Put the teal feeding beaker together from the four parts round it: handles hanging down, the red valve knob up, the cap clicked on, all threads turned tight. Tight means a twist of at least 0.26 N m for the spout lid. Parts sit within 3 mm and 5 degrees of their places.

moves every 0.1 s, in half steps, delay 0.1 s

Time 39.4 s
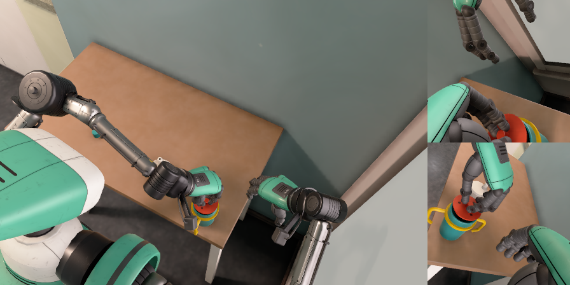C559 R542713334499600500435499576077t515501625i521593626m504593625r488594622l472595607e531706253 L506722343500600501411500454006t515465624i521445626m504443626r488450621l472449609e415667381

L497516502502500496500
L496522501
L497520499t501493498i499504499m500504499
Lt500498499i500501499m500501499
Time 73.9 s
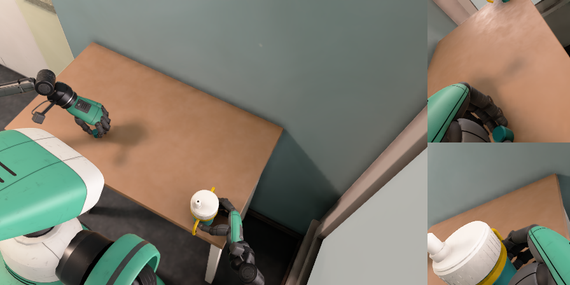C559 R506744342419536546549500587059t515508625i521582625m504581626r488579621l472577609e495730224 L416751409500600499402500522018t515470624i521437625m504437625r488439622l472437609e315704389

L502498499t501491498i500506499
L509486492500498500500t501494499
L519472482500492500500m500503499l500501500
L535450469500486500500t501493498i500507498r500501500l500502500
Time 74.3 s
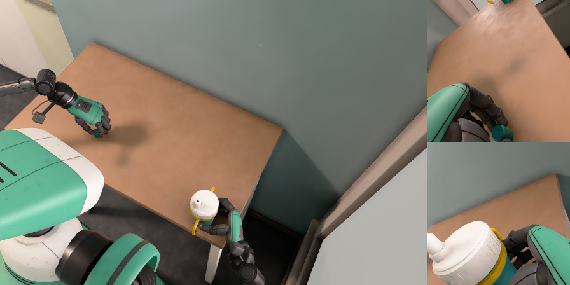C559 R506744342419536546549500587059t515508625i521582625m504581626r488579621l472577609e495730224 L418749408500600500402500520016t515468624i521438626m504437625r488442622l473440609e315704390

L548434460500482500500t501492498m500503499e523476523
L557422452500480500500r500502500
L562422448500478500500t501491498r500501500
L568428444500476500500m500503499
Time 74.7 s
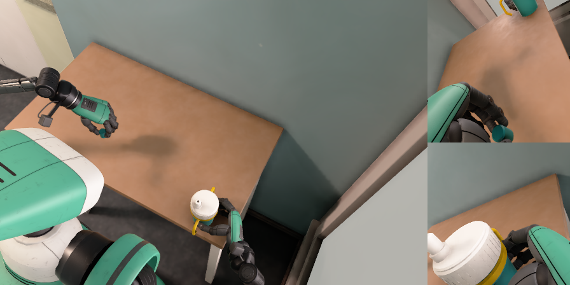C559 R506744342419536546549500587059t515508625i521582625m504581626r488579621l472577609e495730224 L429733398499600500400499505015t515468624i522438625m504438625r488444622l473441609e323698396

L572436439500474500500i499507498
L577446435500474500500t501490497e586446541
L580456433499476498500t501489496i499508497m501504499e595442532
L584464431499476498500e605438525
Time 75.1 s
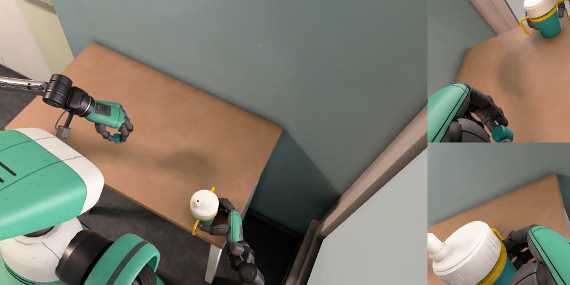C559 R506744342419536546549500587059t515508625i521582625m504581626r488579621l472577609e495730224 L445722386499600500401499488015t515468624i521438625m504438625r488444622l473441609e341688404

L584468428499476498500t501489497l500501500e614436514
L586474427500476500500m500504499
L586480427500476500500
L587482426499476498500
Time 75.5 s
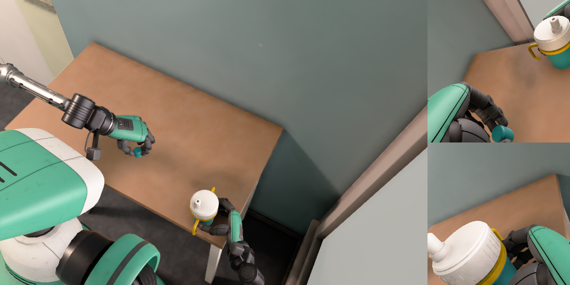C559 R506744342419536546549500587059t516508625i521582625m504581626r488579621l472577609e495730224 L460717373499600500404499473015t515468624i521439625m504438625r488444622l473442609e359678406

L586482427499476498500e619444462
L584484428499476498500e614448451
L582484429501478497500e608454441
L579486431501478497500
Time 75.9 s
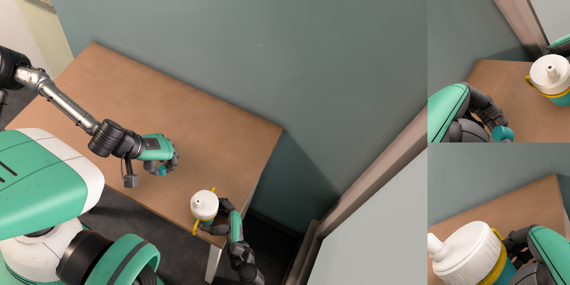C559 R506744342419536546549500587059t515508625i521582625m504581626r488579621l472577609e495730224 L478713358499600500410499457015t515468624i521439625m504438625r488444622l473442609e384667399

L575488436500480500500
L569490441500482500500e580476429
L562492445500484500500e561468422
L550500456501486497500e546476432
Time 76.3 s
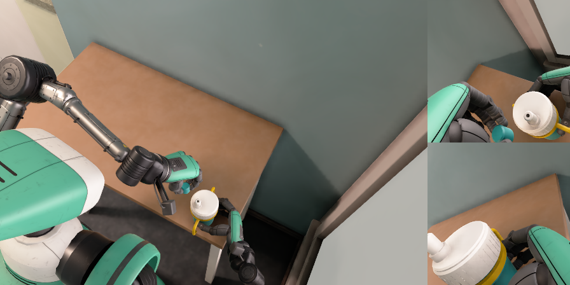C559 R506744342419536546549500587059t516508625i521582625m504581626r488579621l472577609e495730224 L494711345499600500417499444015t515468624i521439625m504438625r488444622l473442609e403661386

L536504468501490497500e534492455
L519506485
L505500497499498498500
hold
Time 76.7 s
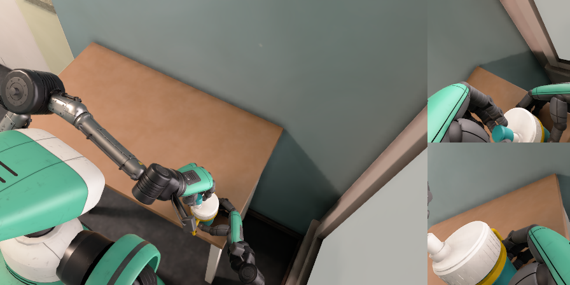C559 R506744342419536546549500587059t516508625i521582625m504581626r488579621l472577609e495730224 L500712340499600500420500440015t515468624i521439625m504438625r488444622l473442609e411658375

hold
L500506500503500501500
L501512502506500501500t502488497m500505498
L500518500
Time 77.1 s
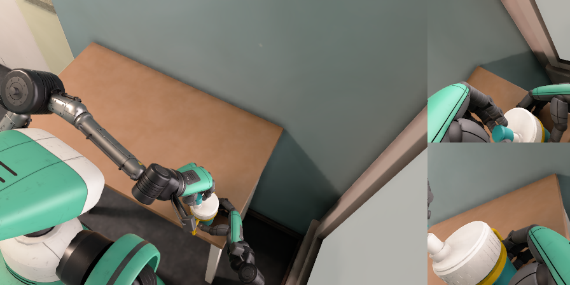C559 R506744342419536546549500587059t516508625i521582625m504581626r488579621l472577609e495730224 L500712340500600501421500439015t515468624i521439625m504438625r488444622l473442609e411658375

L500520500503500501500
L500522500501500502500
L498522501t501491498i500506499m500503499
L499514498t500497499i500502499m500501499
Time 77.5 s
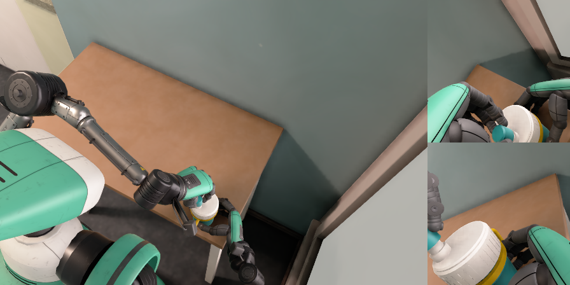C559 R506744342419536546549500587059t516508625i521582625m504581626r488579621l472577609e495730224 L500717340499600503421501439014t516468624i521438625m504439625r488444622l473442609e413659375

Lt500501500i500499500m500499500l500499500
L500500500m500499500r500498500l500498500
Lt500502500i500498500m500498500r500497500l500497500
Lt500502500i500498500m500497500r500496500l500497500
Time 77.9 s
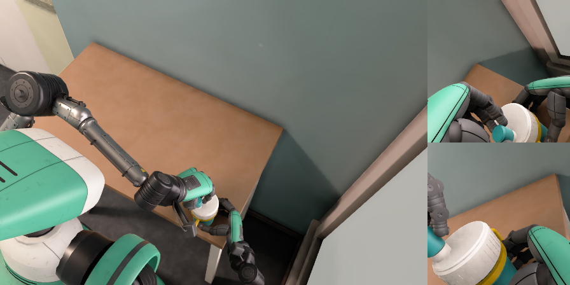C559 R506744342419536546549500587059t516508625i521582625m504581626r488579621l472577609e495730224 L500718340499600503421501439018t516470625i521437625m504437625r488442622l473441609e413659375

Lt500506500i500494500m500494500r500493500l500493500
Lt500508500i500493500m500492500r500490500l499488500
Lt499506500r500490500l500488500
Lr500492500
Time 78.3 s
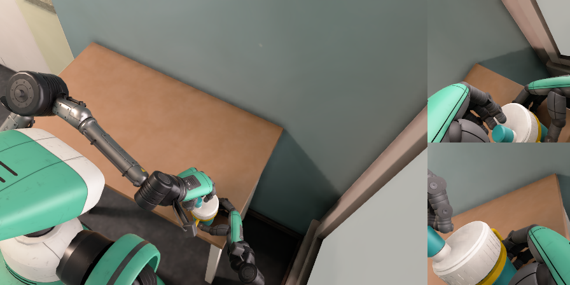C559 R506744342419536546549500587059t516508625i521582625m504581626r488579621l472577609e495730224 L500718340499600503421501439030t516476625i521431625m504431625r488434622l472432609e413659375

L499496498
L499484498
L497474499
L489470498
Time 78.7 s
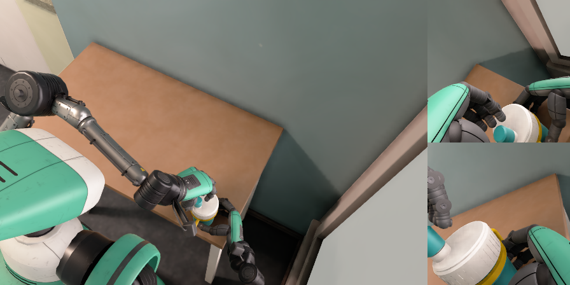C559 R506744342419536546549500587059t516508625i521582625m504581626r488579621l472577609e495730224 L500715340499600503421501439034t515478625i521429625m504429625r488428622l473426609e412659375

L478476493497500499500
L472490490496500498500e478486507
L473502492496500498500
L482512495
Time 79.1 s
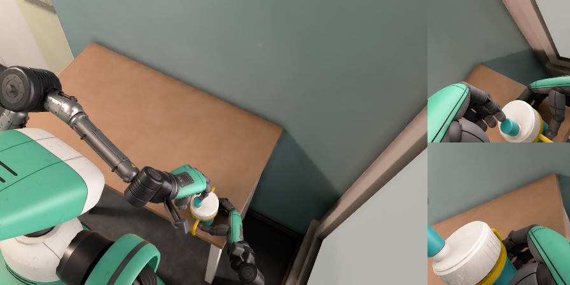C559 R506744342419536546549500587059t515508625i521582625m504581626r488579621l472577609e495730224 L495713339500600501421501439034t515478625i521429625m504429625r488428622l473426609e409656376

L493516497
L499518498
L499526498i500499501
L497532499
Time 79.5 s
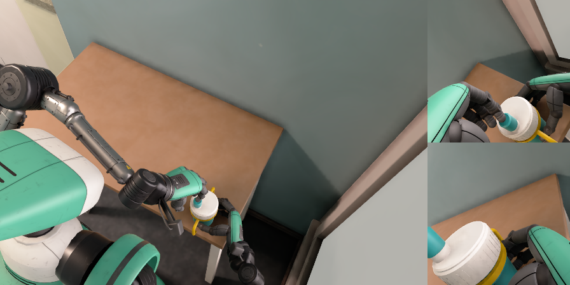C559 R506744342419536546549500587059t515508625i521582625m504581626r488579621l472577609e495730224 L495714338502600501421502439034t515478625i521430624m504429625r488428622l473426609e408657377

L497534499499500506500i500497502
L497536499
Li500495502
Li500494502
Li500493503
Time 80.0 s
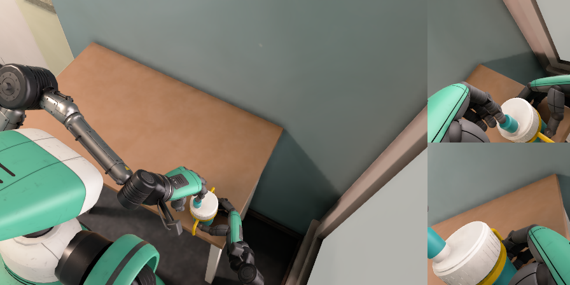C559 R506744342419536546549500587059t515508625i521582625m504582626r488579621l472577609e495730224 L495714339504600501421504439033t515478625i521432624m504429625r488428622l473426609e408657378

L496532498i500492503
L496520498
L499508498i500492502
L509498503
L522492507i500493501
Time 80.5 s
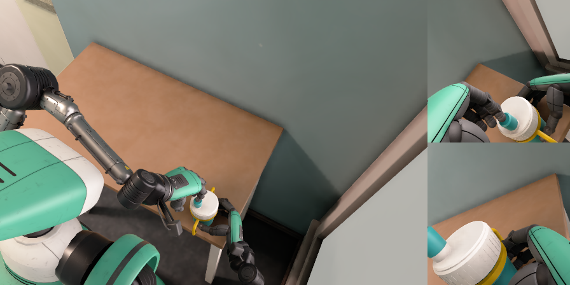C559 R506744342419536546549500587059t515508625i521582625m504582626r488579621l472577609e495730224 L495713338501600501421501439035t515478625i521428626m504429625r488428622l473426609e408657377

L530500509
L529512507i500503499
L518526505i500505499
Rt500517499i500492500m500493498 L507528503t500496500i500509499m500502501r500504500l500503500e506504498
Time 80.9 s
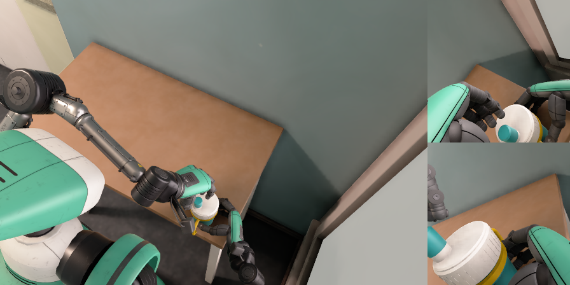C559 R506744342419536546549500587059t515508625i521582625m504582626r488579621l472577609e495730224 L500715340500600500421500439036t515478625i521425626m504429625r488428622l473426609e411659376

L498520501t500490500i500512500m500508501r500509500l500509500
Lt500496500i500505500m500503501r500506500l500506500
Lt500493499i500504499m501502499r500506500l500506500
Lt500498499i500505499m500504499l500502500
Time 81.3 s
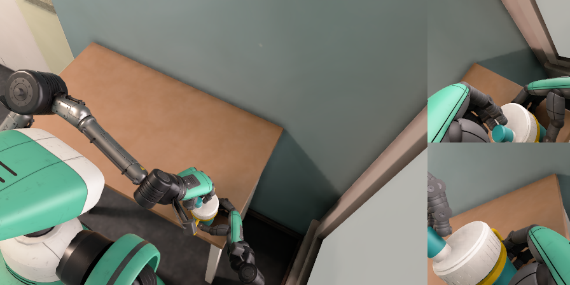C559 R506744342419536546549500587058t515508625i521582625m504581625r488579621l472577609e495730224 L500718340500600500421500439023t515471625i521435626m504433626r488435622l473433609e412659376

Lt500496500m500506500r500504500l500504500
Li500504500m500505500
Lt500501500i500501500m500499500r500504500l500504500
Lt500496498i500502499m500499499l500503500
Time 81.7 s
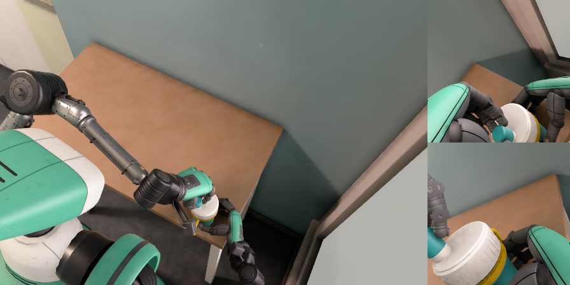C559 R506744342419536546549500587058t515508625i521582625m504581625r488579621l472577609e495730224 L500718340500600500421500439017t515470625i521438626m504437625r488439622l473438609e412659376

L500496500t501491497i500504498m500501499
L500494500t501489497i499505498
Lt500495499i499504499r500501500l500501500
L499496498t500495499i499506499
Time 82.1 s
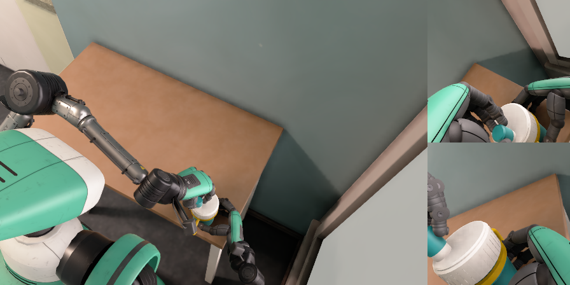C559 R506744342419535546549500587058t516508625i521582625m504581625r488579621l472577609e495730224 L500717340500600500421500439016t515468624i521437625m504437625r488442622l472440609e412659376

Lt501494498m500502499
Lt501492498i500507498m500503499
Lt501494498i500505498m500502499
L500500500t500498500i500501500m500501500
Rt500511499i500494499m500496499 L500502500t500501500i500499500m500499500r500499500l500499500
Rt500503500i500498500m500499500r500499500 Lt500502500i500498500m500498500r500498500l500498500
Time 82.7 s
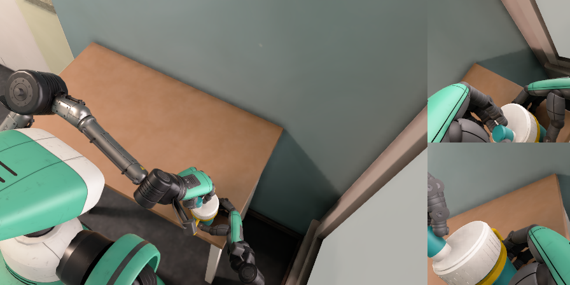C559 R506744342419536546549500587059t516507625i521582625m504581625r488579621l472577609e495730224 L500718340500600500421500439018t515469624i521437626m504436625r488441622l472440609e412659376

Rt500499500i500501500m500501500r500501500l500501500 Lt500502500i500498500m500497500r500497500l500497500
Rt500499500i500502500m500501500r500502500l500502500 Lt500503500i500497500m500497500r500497500l500497500
Rt500499500i500502500m500502500r500503500l500503500 L500498500m500497500r500497500l500497500
Rt500498500i500503500m500503500r500503500l500503500 L500484500t500508500i500492500m500492500r500490500l500490500
Rt500494500i500507500m500508500r500508500l500508500 L495468503t500513500i500487500m500487500r500484500l500487501
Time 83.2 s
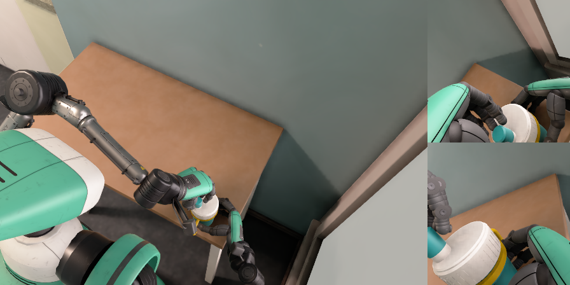C559 R506744342419536546549500587064t515505625i521584625m504584625r488582621l472579609e495730224 L500717340500600500421500439026t515473624i521433626m503432625r488437622l472435609e412659376

Rt500493500i500509500m500509500r500512500l500514499 L483450514t500517500i500483499m500483500r500479500l500481500
R503498498t500496500l500513498 L467446530t500513500m500488500l501486500
R516494491m500504500 L446460552t500508500i500493500e438484540
R530490484 L431480566l500495499e424490552
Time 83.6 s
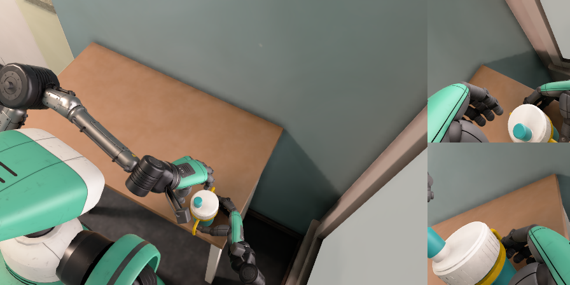C559 R508744341419536546549500587078t515500625i521593625m504592625r487593621l472594607e495730224 L494707346500600500421500439058t515489624i521416625m503416625r488416622l473416610e404657381

R544488475 L428490568r500499500e421500554
R555484467 L435494561e428506547
R568476461 L451496545
R572472460 L469496529
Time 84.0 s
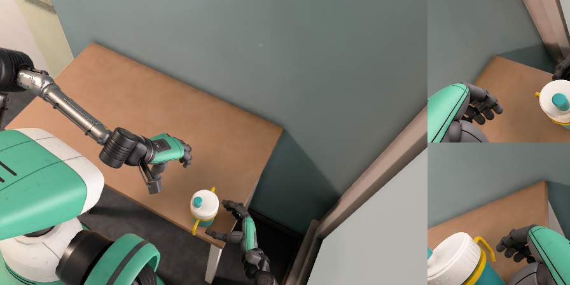C559 R517741336419536546550500587078t515500625i521593625m504593625r487593621l472594607e495731224 L482706357500600500421500439060t515491624i521415626m503415625r488416622l472413609e392657389

R560476467 L486498515
R540482477e516492506
R519490489
hold
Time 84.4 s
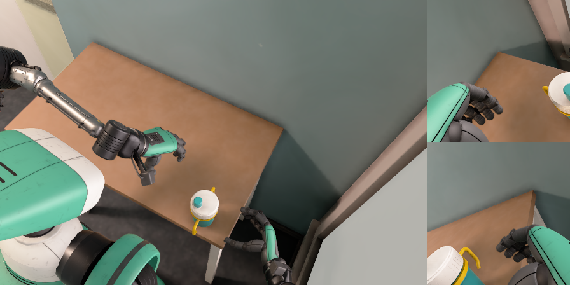C559 R528737329419536546549500587078t515500625i521593625m504593625r487593621l472594607e498730225 L479706360500600500421500439060t515491624i521415626m503415625r488416622l472413609e387658392

hold
hold
hold
hold
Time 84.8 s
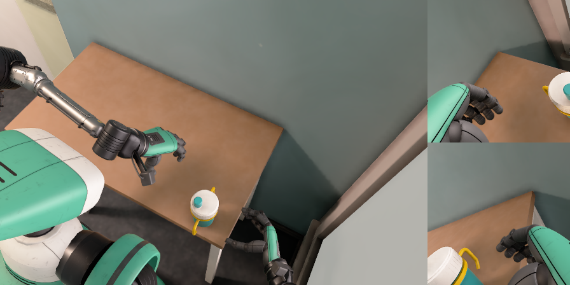C559 R528737329419536546549500587078t515500625i521593625m504593625r487593621l472594607e498730225 L479706360500600500421500439060t515491624i521415626m503415625r488416622l472413609e387658392

hold
hold
hold
hold
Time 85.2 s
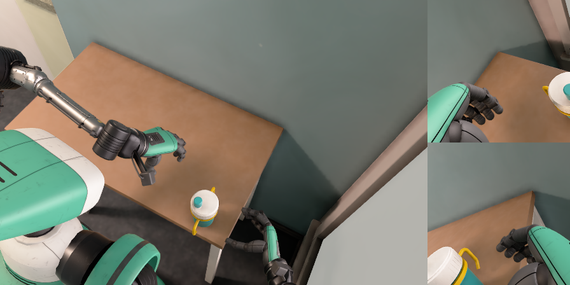C559 R528737329419536546549500587078t515500625i521593625m504593625r487593621l472594607e498730225 L479706360500600500421500439060t515491624i521415626m503415625r488416622l472413609e387658392

done
